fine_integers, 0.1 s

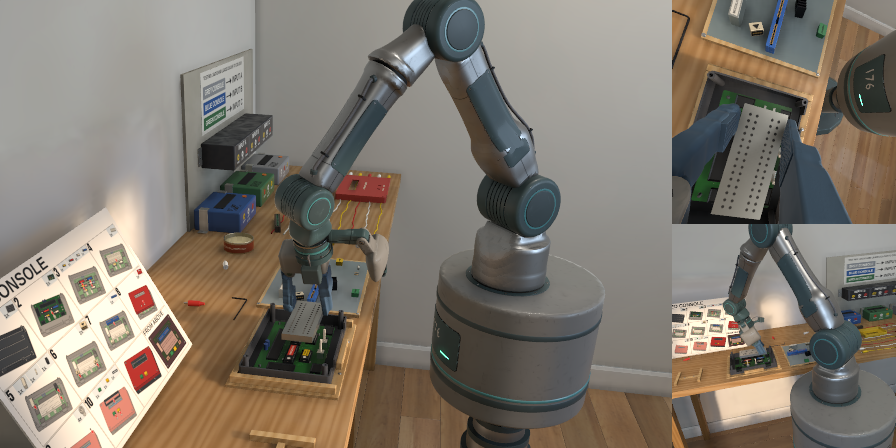R 442 73 75, -21 -29 -93, -92 37 9, 54. Base. Camera 675 1180 660, -21 -91 -35, -98 21 4
44238,7258,7529,15764,-22973,1764,5359,0,0,0

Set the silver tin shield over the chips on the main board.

44734,8083,5172,16069,-22804,1726,4508,-7,-9,0
